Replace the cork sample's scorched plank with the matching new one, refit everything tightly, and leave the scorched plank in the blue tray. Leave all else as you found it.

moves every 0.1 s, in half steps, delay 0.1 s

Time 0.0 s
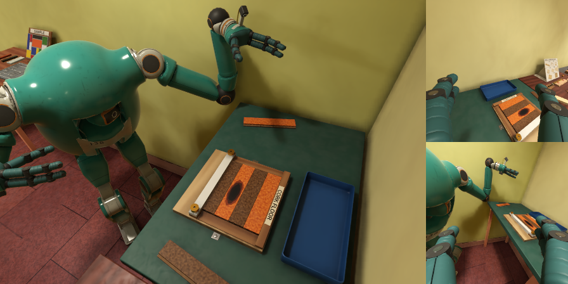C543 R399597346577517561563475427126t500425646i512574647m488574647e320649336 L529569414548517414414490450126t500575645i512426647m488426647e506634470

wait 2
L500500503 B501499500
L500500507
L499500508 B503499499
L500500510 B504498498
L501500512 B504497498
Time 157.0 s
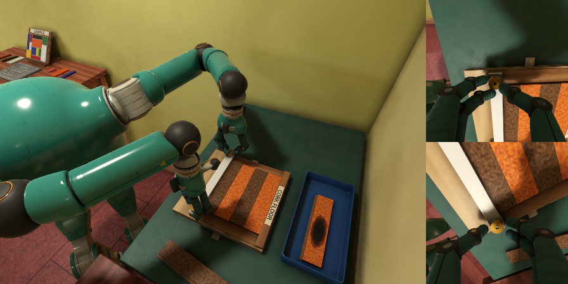C543 R480635336499600499559500419032t500473646i512522647m488522647e414582303 L507635386499600500583501444019t500518644i512475647m488489643e488587457

R500500503500498500500t500505499i500499500m500499500 Lt500503501i500503500m500486503
Lt500499500m500499500
Lm500505500
hold
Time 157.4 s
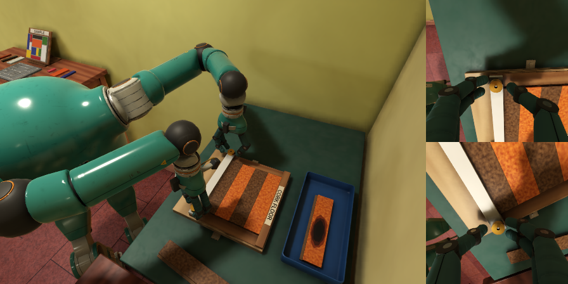C543 R480635336499600499559499419028t500476646i512522647m488522647e414582303 L508636387499600501583501444031t500524645i512478647m488474647e488587457

R500502500t500503499i500498499m500498499 L500502500t500497500i500502500m500506500
R499504498502500499500t500508497i500494498m500493498 L502504499t500497499i500503499m500502499
R500504497t500505500i500495500m500495500 L502504499502500499500t500489496i500509497m500508497
R502502499502502499500t500503501m500496501 Lt500496500i500504500m500505500
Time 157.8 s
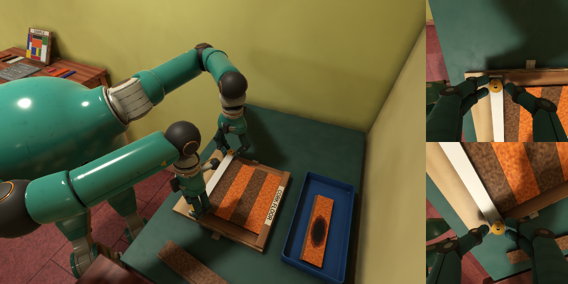C543 R480635336500600500559500420020t500481644i512518646m488518646e413582302 L508636387499600501583501444024t500521645i512480646m488479646e488587457

Rt500497501i500497501m500497501 Li500502501m500503501
R500500500500500500500i500496500m500495500 Lt500500501i500501500m500501500
R500500500500508500500t500501500i500499500m500498500 L500502500500508500500t500486494i500511496m500510496
R500500500500526500500t500515495i500491496m500490496e501492502 L500502500500526500500t500475486i500520491m500519491
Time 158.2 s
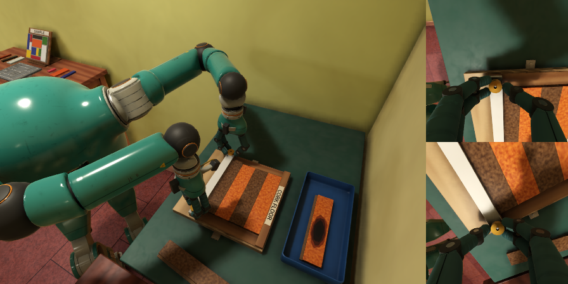C543 R480635336500600500558500419018t500480645i512515647m488515647e413582302 L508636387500600501582501443017t500517645i512483646m488483646e488587457

R500500500500540500500t500526488i500482492m500481491 L499500498500540500500t500473485i500522490m500522490
R500500500500546500500t500531482i500477488m500475487 L499500498500546500500t500473485i500523490m500523490
R500500500500538500500t500530483i500478489 L499498498500538500500
R500500500500520500500m500475488 L500498500500520500500
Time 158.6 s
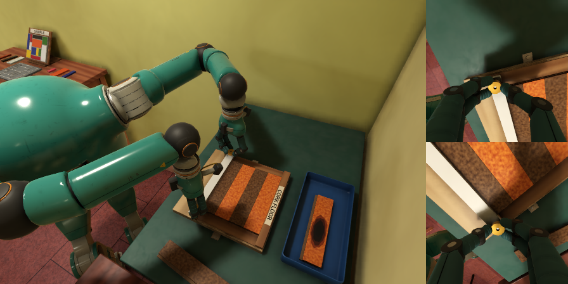C543 R480636336500600500533500406011t500484644i512512645m488514646e413582302 L508636387500600501563501422011t500514643i512486645m488485645e488588457

R499498498 Li500521490
Ri500480491
hold
Rt500517492i500488495m500485494 Lt500485493i500512495m500513495
Rt500502500i500499500m500498500 L500498500499502498500t500499500i500501500m500501500
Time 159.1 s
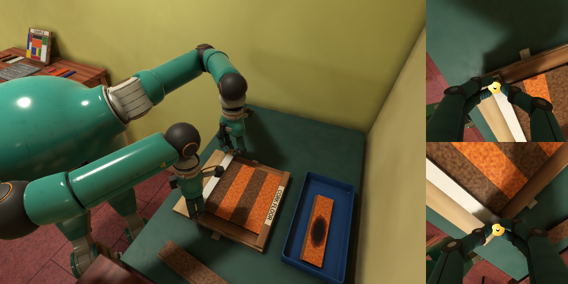C543 R480635336501600500528500404011t500484644i512512645m488514646e413582302 L508636387500600502559501420011t500514643i512486645m488485645e488588457

Rt500499500i500501500m500501500 Lt500501500i500499500m500499500
Rt500498500i500502500m500502500 L500500500t500502500i500498500m500498500
Rt500497499i500503499m500503499 L500500500500500500500t500503500i500497500m500497500
Rt500493500i500509500m500508500 Lt500506500i500494500m500494500
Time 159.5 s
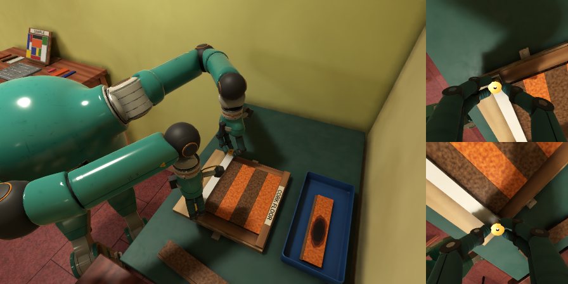C543 R480635336501600500528500404017t500481645i512514645m488517647e413582302 L508636387500600501559501419017t500517644i512483646m488482646e488588457

Rt500492501i500511501m500508500 Lt500507501i500492501m500493501
Rt500496501i500510501 Lt500506501
Ri500504501 Lt500504501
Li500499500m500499500
